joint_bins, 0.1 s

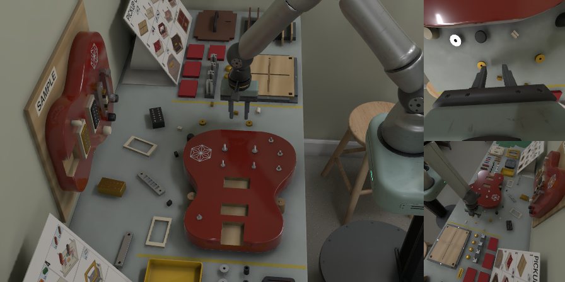R joints 16 37 3 108 -3 35 -101, 521 -118 39, 0 0 -100, 100 1 0, 34. Torso joints 506. Base. Camera 457 1173 1207, 8 -70 -70, -100 -10 -2

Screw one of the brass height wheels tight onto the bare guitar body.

128 127 128 130 128 127 128 80 128 128 128 128
